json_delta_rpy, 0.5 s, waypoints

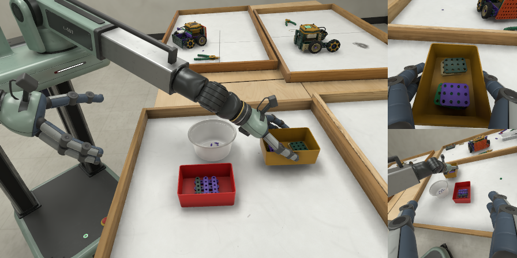R 597 20 248, 38 79 -48, 80 -54 -26, 126, tips 0 -75 146, 12 74 147, -12 74 147. L 795 423 60, 56 56 -62, 71 -71 0, 94, tips 0 57 146, 12 -54 147, -12 -53 147. Camera 1048 -123 524, -61 54 -58, 70 71 -8

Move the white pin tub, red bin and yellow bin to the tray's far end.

{"right": {"position": {"x": -0.2, "y": 0.0, "z": 0.1}}, "left": {"position": {"x": -45.4, "y": 63.5, "z": 3.0}, "rotation": {"roll": 0.0, "pitch": 0.0, "yaw": 0.5}, "grip": 0.63, "thumb": {"thumb_x": 0.0, "thumb_y": -9.4, "thumb_z": 0.8}, "index": {"index_x": 0.0, "index_y": 8.7, "index_z": 1.1}, "middle": {"middle_x": 0.0, "middle_y": 8.5, "middle_z": 0.6}}}
